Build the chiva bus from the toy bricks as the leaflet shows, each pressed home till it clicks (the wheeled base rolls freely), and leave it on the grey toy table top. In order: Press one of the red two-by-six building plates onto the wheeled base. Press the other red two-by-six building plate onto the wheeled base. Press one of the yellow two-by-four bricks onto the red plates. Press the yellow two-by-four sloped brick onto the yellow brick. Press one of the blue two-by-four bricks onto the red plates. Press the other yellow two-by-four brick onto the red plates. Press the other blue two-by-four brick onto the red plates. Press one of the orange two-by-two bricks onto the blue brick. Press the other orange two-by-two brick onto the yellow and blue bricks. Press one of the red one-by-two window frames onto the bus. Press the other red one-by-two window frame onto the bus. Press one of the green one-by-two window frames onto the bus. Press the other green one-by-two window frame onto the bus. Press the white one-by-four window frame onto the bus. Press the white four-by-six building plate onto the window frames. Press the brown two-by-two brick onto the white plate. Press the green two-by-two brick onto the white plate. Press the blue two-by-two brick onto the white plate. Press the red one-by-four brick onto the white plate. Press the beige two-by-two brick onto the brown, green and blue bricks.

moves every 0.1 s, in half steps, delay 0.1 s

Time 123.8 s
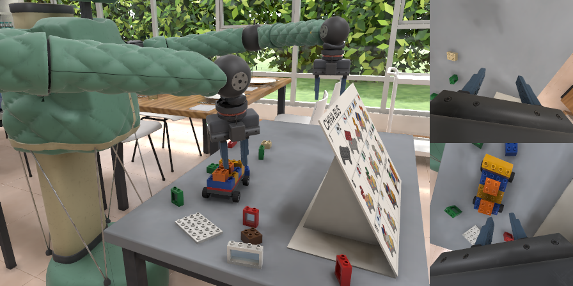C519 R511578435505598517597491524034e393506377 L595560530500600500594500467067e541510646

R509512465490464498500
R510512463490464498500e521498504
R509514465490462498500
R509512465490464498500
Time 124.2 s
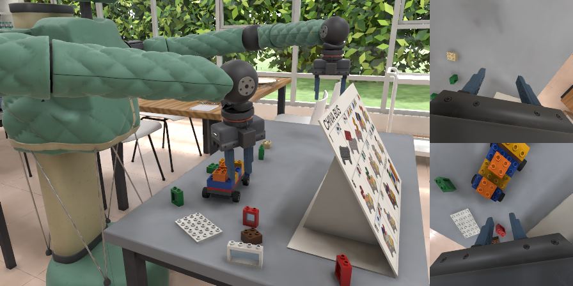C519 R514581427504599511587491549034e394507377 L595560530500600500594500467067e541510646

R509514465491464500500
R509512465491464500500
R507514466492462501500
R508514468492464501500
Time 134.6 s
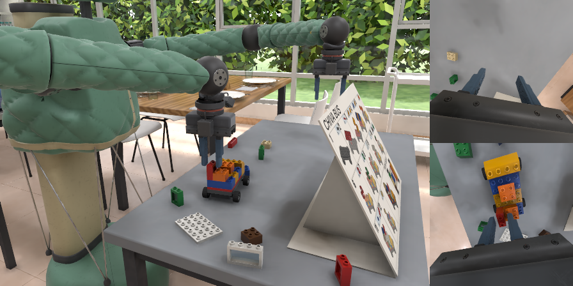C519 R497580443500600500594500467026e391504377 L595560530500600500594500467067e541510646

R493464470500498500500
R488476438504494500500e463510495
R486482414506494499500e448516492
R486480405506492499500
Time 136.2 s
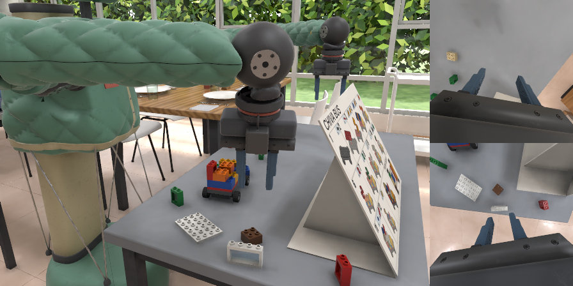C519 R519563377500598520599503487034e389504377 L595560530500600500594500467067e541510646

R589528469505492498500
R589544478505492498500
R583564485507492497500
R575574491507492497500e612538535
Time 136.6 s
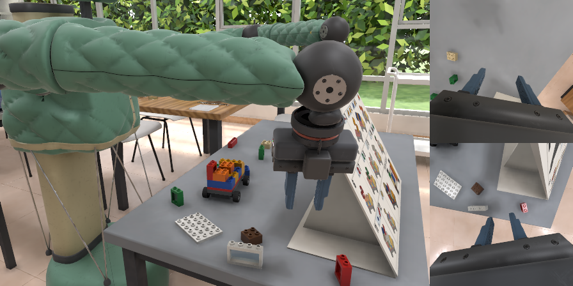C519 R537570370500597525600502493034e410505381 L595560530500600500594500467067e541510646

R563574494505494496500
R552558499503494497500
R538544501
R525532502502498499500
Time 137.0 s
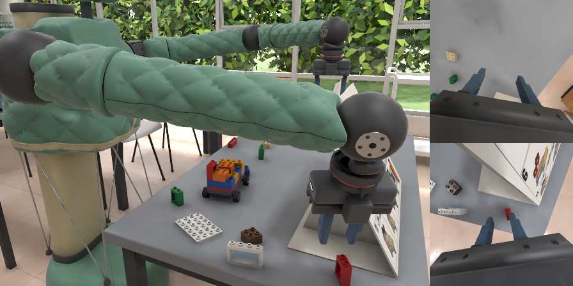C519 R550584368500596529600500498034e426511386 L595560530500600500594500467067e541510646

R512516503
hold
hold
hold
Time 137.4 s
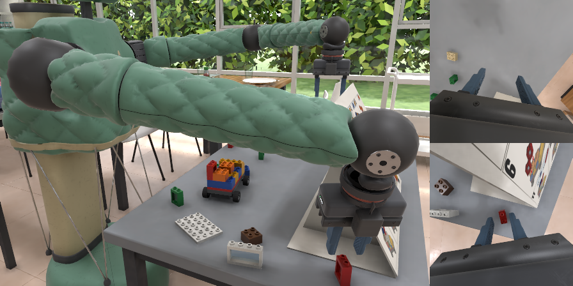C519 R553588368500596530600500499034e431514388 L595560530500600500594500467067e540510646

hold
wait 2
R501500502
R501506502
R501516502
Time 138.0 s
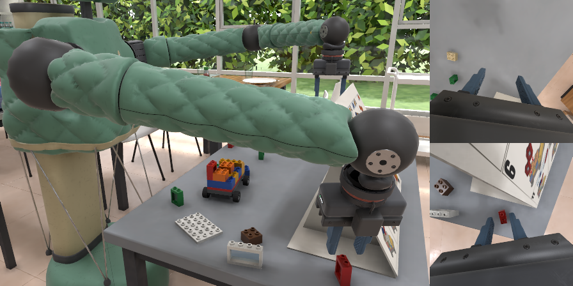C519 R553588368500596530600500499034e432514388 L595560531500600500594500467067e540510646

R500522500
R500522500
R498518501
R497512503
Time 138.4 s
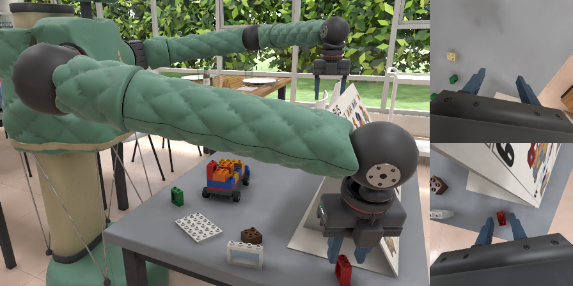C519 R553593368500596530600500499034e433517389 L595560530500600500594500467067e540510646

R497504503
hold
R499496503500498500473
hold
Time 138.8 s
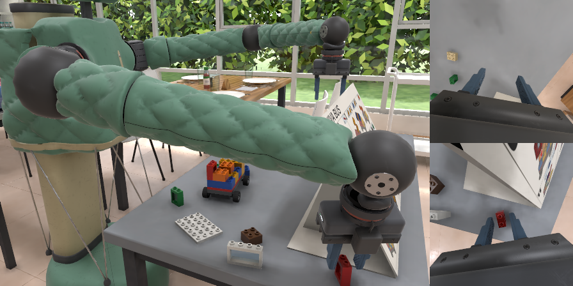C519 R553595368500596530600500499034e433518389 L595560530500600500594500467067e540510646

hold
hold
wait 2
R496482502
R493468503
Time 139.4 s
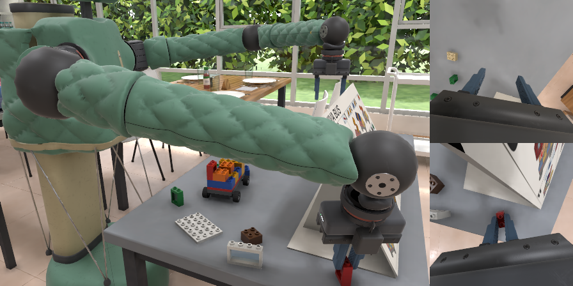C519 R553595368500595530600500500014e433518389 L595560530500600500594500467067e541510646

R470462507499504498500
R441462511499506498500
R421462513500508500500e431484472
R414460519501508502500e430482474
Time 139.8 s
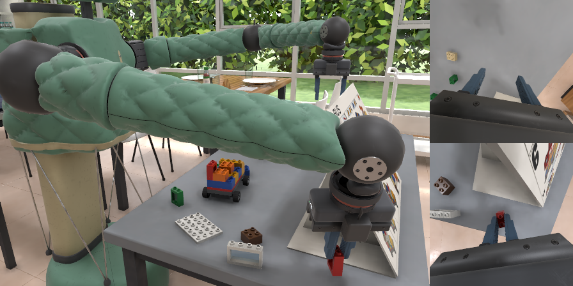C519 R548590369501596529600500497014e424515385 L595560530500600500594500467067e541510646

R411462526501508502500
R407462533500508500500
R407462542500508500500
R408464550501510502500
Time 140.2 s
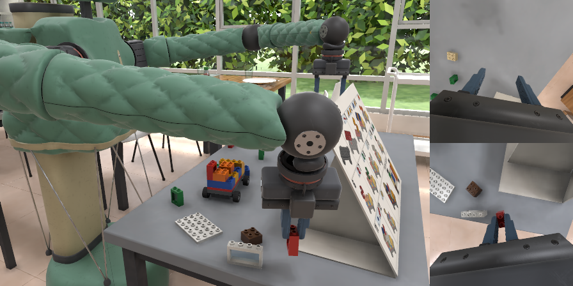C519 R530582373503596529600500491014e403511379 L595560531500600500594500467067e541510646

R418470561501510502500
R424476571501508502500e435504492
R435478581502508499500e447504495
R444480591502508499500e457502497
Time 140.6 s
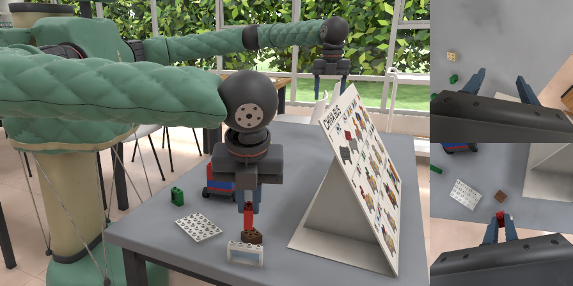C519 R513577385505596528599500485014e383512375 L595559531500600500594500467067e541510646

R458482598501510502500e478502499
R473482602501510502500
R487484609501508502500
R497486606502508499500
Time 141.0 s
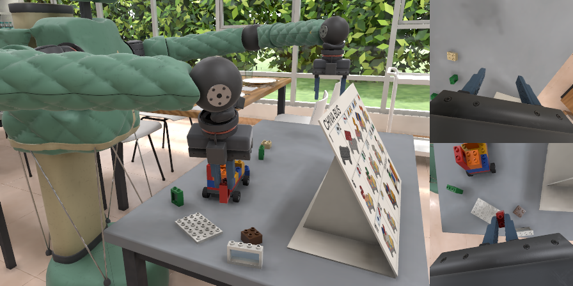C519 R504573404507596528597500478014e374512375 L595560531500600500594500467067e541510646

R507488609502508499500
R514490605500508500500e553478505
R517494593501508502500e560478506
R518496575502508499500e553482507
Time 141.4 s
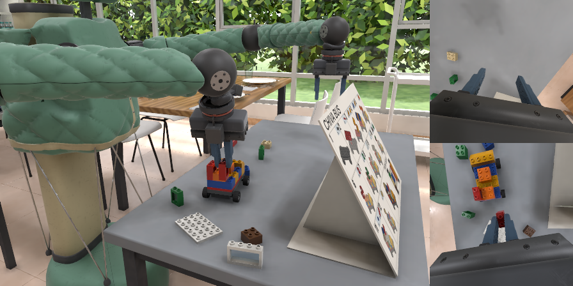C519 R505572426508596528596500472014e379510375 L595560530500600500594500467067e541510646

R513500558
R510498542500504500500
R505498522500502500500
hold
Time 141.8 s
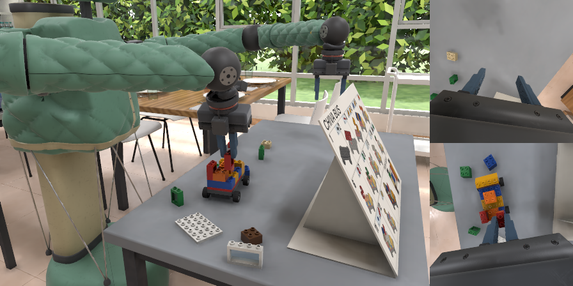C519 R508572438509596528595500468014e386507376 L595560530500600500594500467067e541510646

hold
hold
hold
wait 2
R499504503
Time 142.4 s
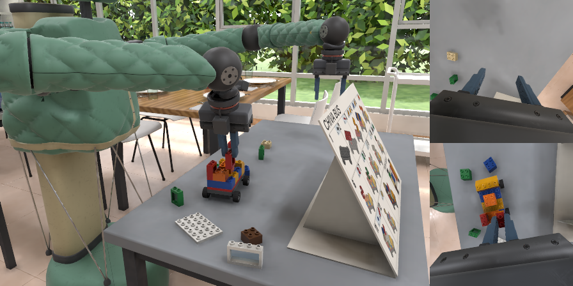C519 R508572439509596528595500468014e386507376 L595560531500600500594500467067e541510646

R500510504
R500514504500498500500
R499512503
R499512503
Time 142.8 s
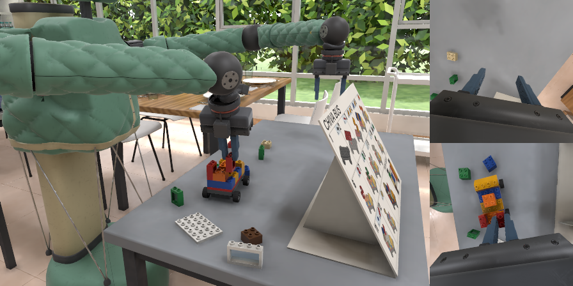C519 R509575439509596528595500469014e387508376 L595560531500600500594500467067e541510646

R499510503
R499510503
R498510501
R496510502
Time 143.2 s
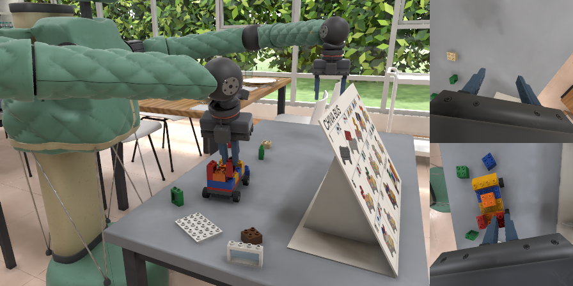C519 R509578439509596528595500469014e387509376 L595560530500600500594500467067e541510646

R497508503
R499504503
R499504503
R496502502
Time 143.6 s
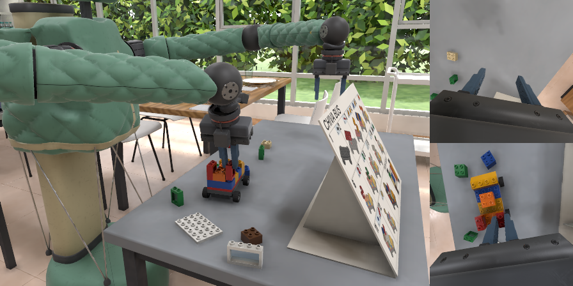C519 R509580439509595528595500469014e387509376 L595560530500600500594500467067e541510646

hold
R496504502
R499508503
R499510503
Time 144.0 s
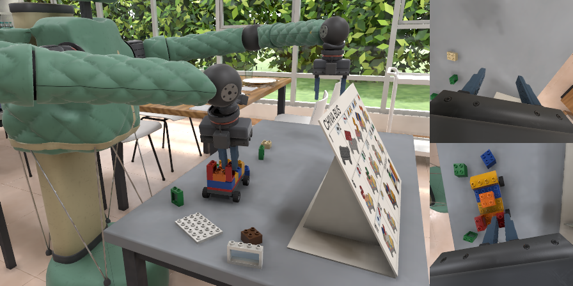C519 R508580439509595528595500469014e387510376 L595560531500600500594500467067e541510646

R499508503
hold
hold
hold
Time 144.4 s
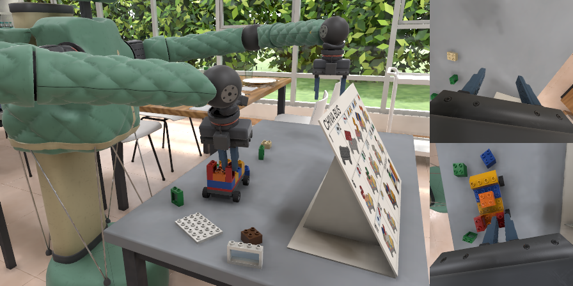C519 R508581439509595528595500469014e387510376 L595560531500600500594500467067e541510646

R499504503
R499502503
R499500503
hold
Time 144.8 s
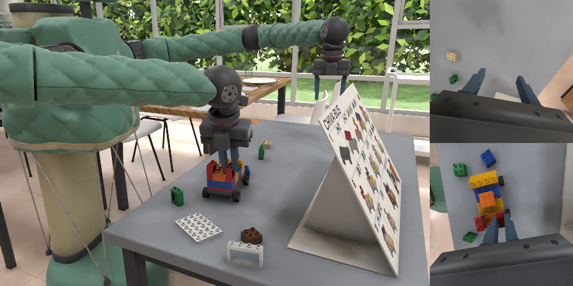C519 R508581439509595528595500469014e387510376 L595560530500600500594500467067e541510646

hold
R497500503500500500512
hold
hold
hold
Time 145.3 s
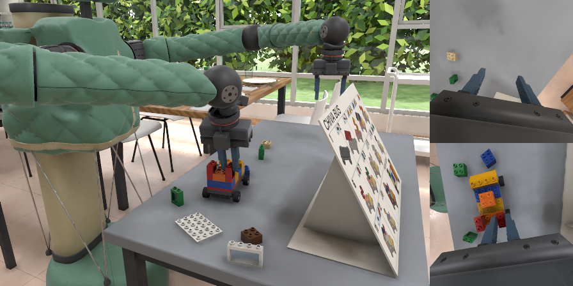C519 R508581440509595528595500469026e387510376 L595560530500600500594500467067e541510646

hold
hold
R498488501
R500478500e512486503
R501464502e512484503
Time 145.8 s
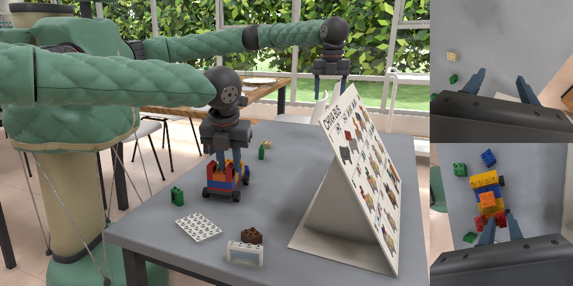C519 R508581440509595528595500469026e387510376 L595560530500600500594500467067e541510646

R497458503497498499508
R481466502495490498500
R467482499492480497500
R458490499489472496500
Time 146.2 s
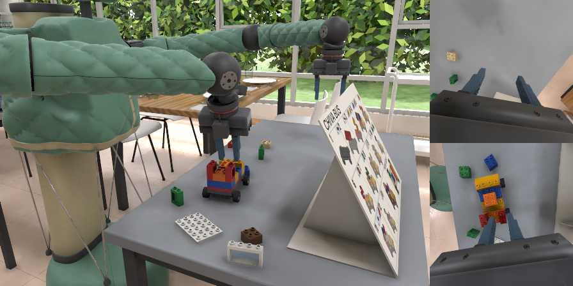C519 R507574439509596527596499471026e386508376 L595560531500600500594500467067e541510646

R454492501489468494500
R450492500487464495500
R446494498487462495500
R447496499488462497500
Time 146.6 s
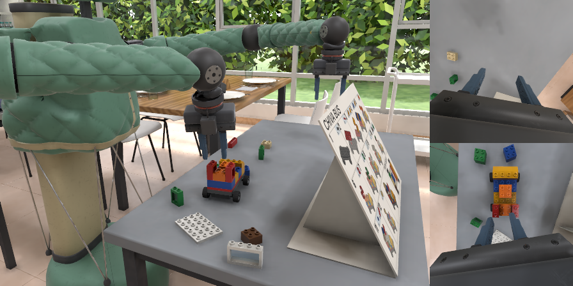C519 R498573439507597521600494494034e379510375 L595560530500600500594500467067e541510646

R448500497488462499500
R452508500488462499500e482504499
R455516498488464499500
R461522500487462499500
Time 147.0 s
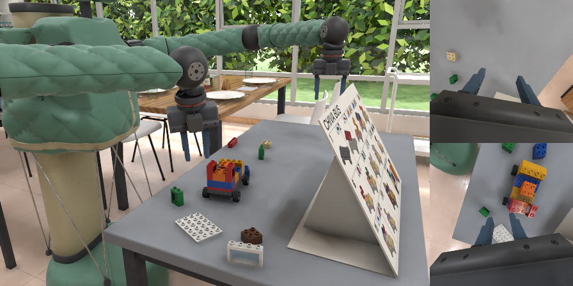C519 R487574438505599514597492522034e371512375 L595560531500600500594500467067e541510646

R462530499487462499500
R467536499489462500500
R469540499490462502500
R476536500490466502500
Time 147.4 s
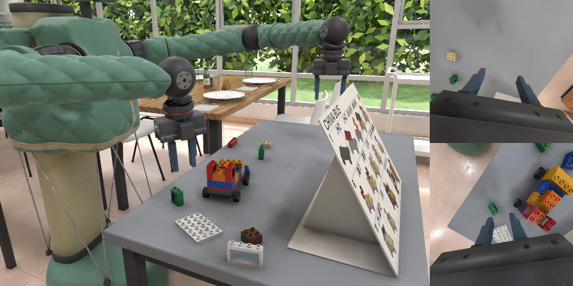C519 R480580437502600506588495548034e367515374 L595560530500600500594500467067e541510646

R480530500492472501500
R485522500494480501500
R487514501496486502500
R494506501498492501500
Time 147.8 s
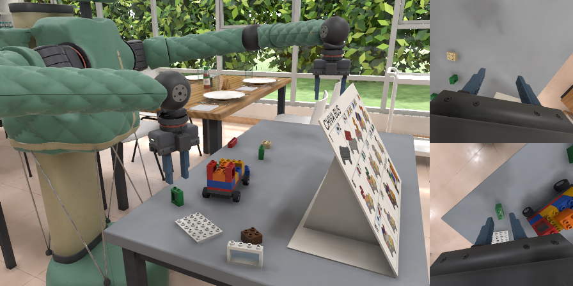C519 R476588437500600501576499565034e367517374 L595560530500600500594500467067e541510646

R496500502
hold
hold
hold
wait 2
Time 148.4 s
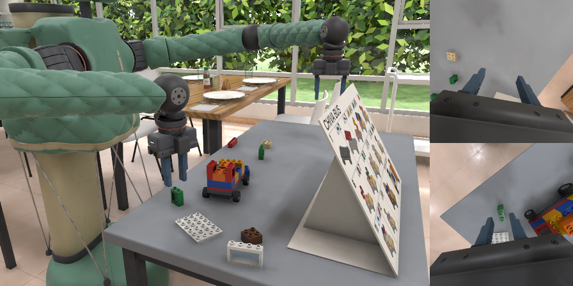C519 R475589437500600500574500568034e366517374 L595560530500600500594500467067e541510646

R501502502500502500500
R501510502e518490501
R500518500498502501500e517494499
R500520500497502499500e517502499
R499522503e514504498
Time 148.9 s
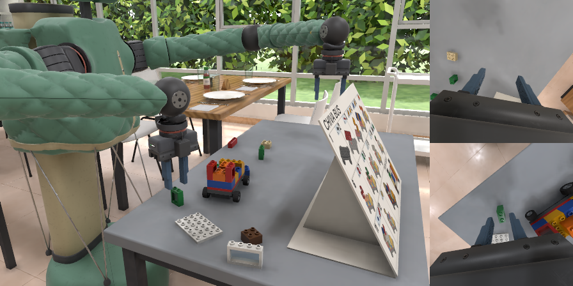C519 R475591437500600500574500567034e367516374 L595560530500600500594500467067e541511646

R499520503e517500499
R498514501
R499504503
R499500503
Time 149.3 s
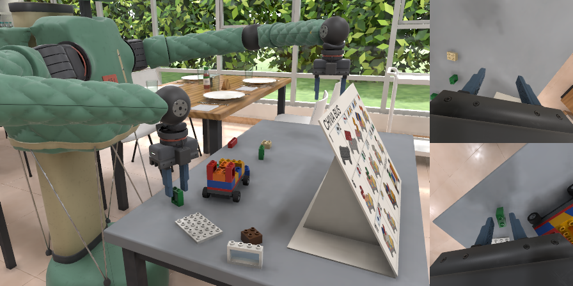C519 R475596436500600499575500566034e368517374 L595559530500600500594500467067e541510646

R499498503
R499496503500500500473
hold
hold
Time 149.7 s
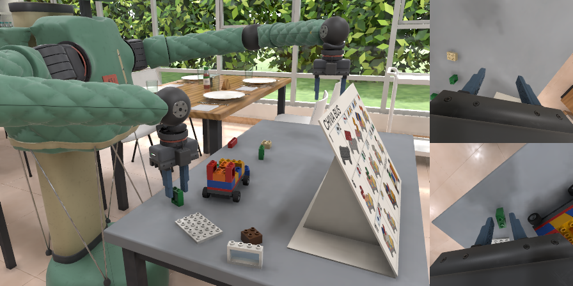C519 R475596437500600500575500566034e368517374 L595560530500600500594500467067e541510646

hold
R498498501
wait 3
R499486503
R499476503500498500500
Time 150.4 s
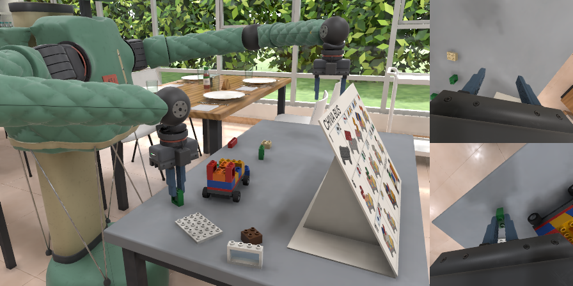C519 R475596437500600500575500566014e368517374 L595560531500600500594500467067e541510646

R502472505500490500500
R506474508500478500500
R510472509500470500500
R511470510500466500500
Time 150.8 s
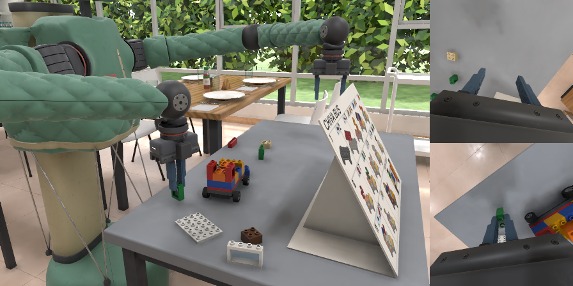C519 R476592437500600500570500572014e368517374 L595560530500600500594500467067e541510646

R511470510500464500500
R512468512500460500500e527482501
R514466511500460500500e527480501
R514466511500460500500e527482501
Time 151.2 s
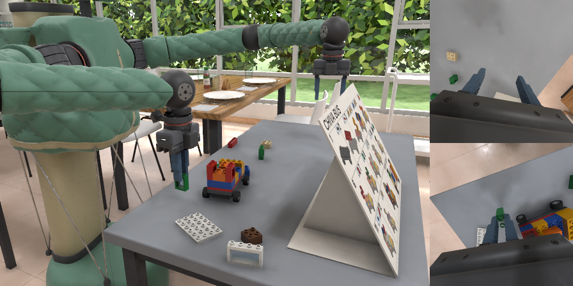C519 R479586439500600500549500587014e371514374 L595560530500600500594500467067e541510646

R512468512500460500500e528482503
R512468512500462500500
R511468510500462500500
R512466512500460500500
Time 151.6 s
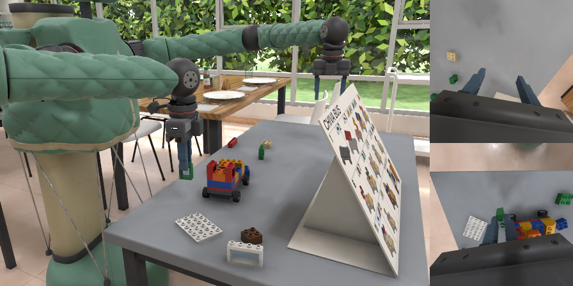C519 R481580441500600500522500598014e375511375 L595560531500600500594500467067e541511646

R512468512500460500500
R512468512500462500500
R512468512500460500500
R512468512500460500500e528478505
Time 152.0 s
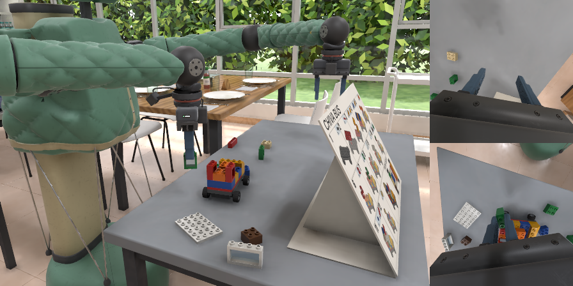C519 R484574443500600500494500600014e378509375 L595560530500600500594500467067e541510646

R515468513500460500500e530480504
R515472513500460500500e533484505
R517478514499460498500e533488505
R521484517499462498500
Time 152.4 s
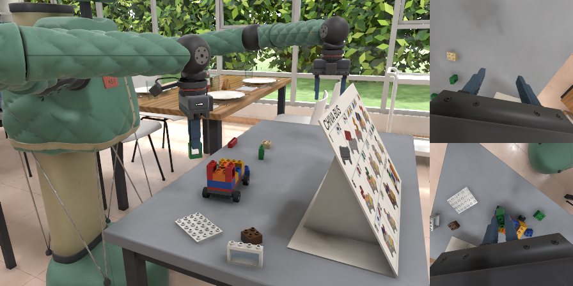C519 R487568445500600500465500594014e382505376 L595560531500600500594500467067e541510646

R522488519500462500500
R522494521500462500500
R524496520500460500500
R525500522500460500500
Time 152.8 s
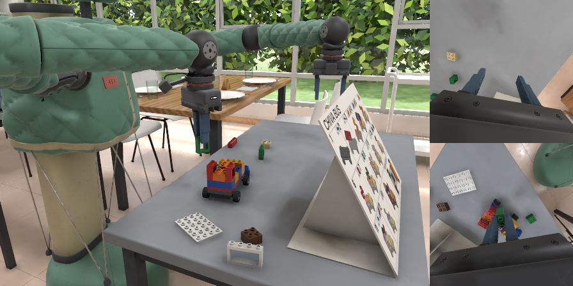C519 R492566448500600500441500581014e388503377 L595560530500600500594500467067e541510646

R524506520500460500500e549488511
R522510519500460500500e543492509
R520514515499460498500
R515516515499462498500
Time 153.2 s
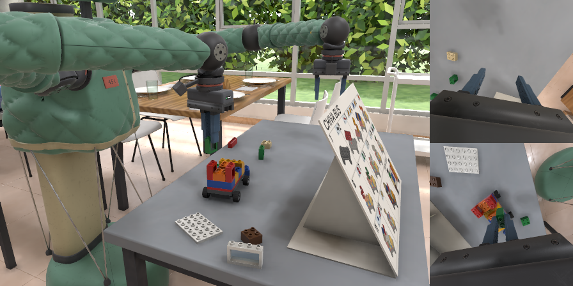C519 R497568452500600500420500560014e395501378 L595560530500600500594500467067e541510646

R511518510500466500500
R509518509500472500500
R505514506500478500500
R502508505500484500500
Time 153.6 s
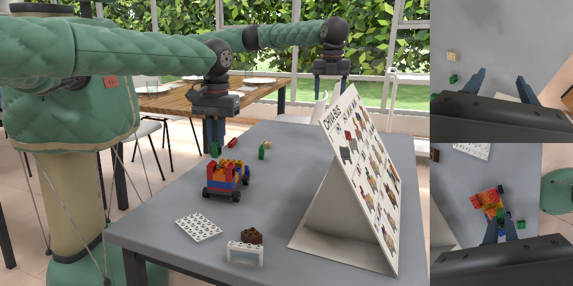C519 R500572454500600500408500539014e400502379 L595560530500600500594500467067e541510646

R500502504
hold
hold
hold
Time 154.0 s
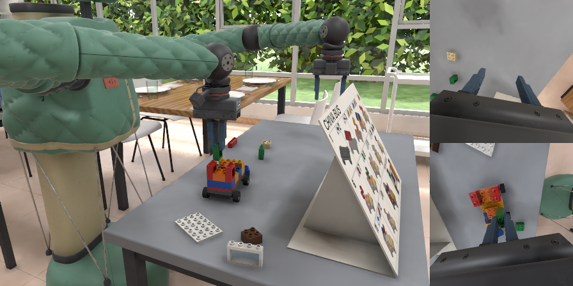C519 R501574455500600500405500532014e401503379 L595560531500600500594500467067e541510646

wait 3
R498502501500498500500
R496506502
R496510502
R499510503
R499510503e512500501
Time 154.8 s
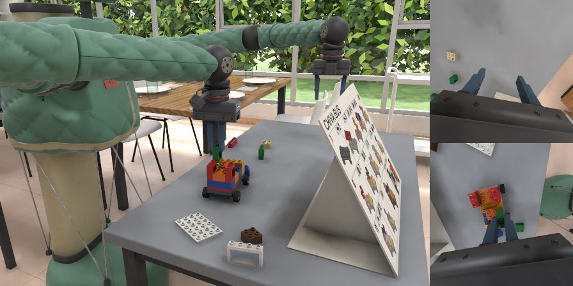C519 R500575454500600500405500531014e400504379 L595560530500600500594500467067e541510646

R499510503
R499510503
R499510503
R499508503
